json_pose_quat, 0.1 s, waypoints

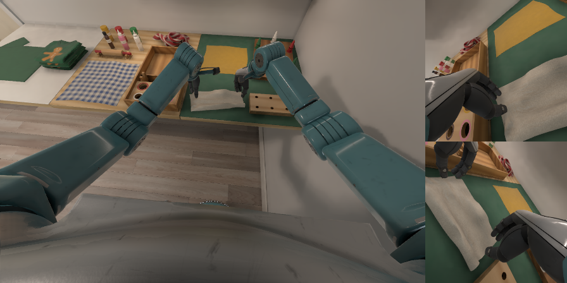R 659 -72 44, -10 -5 -99, 89 43 -12, 26, tips 15 26 124, 21 67 125, 4 67 125. L 638 132 42, -11 -4 -99, -92 -37 12, 24, tips 15 -28 125, 21 -66 126, 4 -67 126. Base. Camera 159 6 514, 45 4 -89, 10 -100 0
{"right": {"position": [0.659, -0.072, 0.044], "rotation": [0.030, -0.530, -0.846, 0.050], "gripper": 0.026, "thumb": [0.015, 0.026, 0.124], "index": [0.021, 0.067, 0.125], "middle": [0.004, 0.067, 0.125]}, "left": {"position": [0.638, 0.132, 0.042], "rotation": [0.049, 0.827, -0.558, -0.034], "gripper": 0.024, "thumb": [0.015, -0.028, 0.125], "index": [0.021, -0.066, 0.126], "middle": [0.004, -0.067, 0.126]}, "base": [0.000, 0.000, 0.000]}

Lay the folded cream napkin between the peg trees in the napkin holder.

{"right": {"position": [0.607, -0.078, 0.047], "rotation": [0.018, -0.535, -0.844, 0.030], "gripper": 0.047, "thumb": [0.015, 0.016, 0.124], "index": [0.021, 0.078, 0.125], "middle": [0.004, 0.078, 0.125]}, "left": {"position": [0.588, 0.126, 0.045], "rotation": [0.032, 0.828, -0.559, -0.020], "gripper": 0.047, "thumb": [0.015, -0.016, 0.125], "index": [0.021, -0.077, 0.126], "middle": [0.004, -0.078, 0.125]}, "base": [0.000, 0.000, -0.001]}
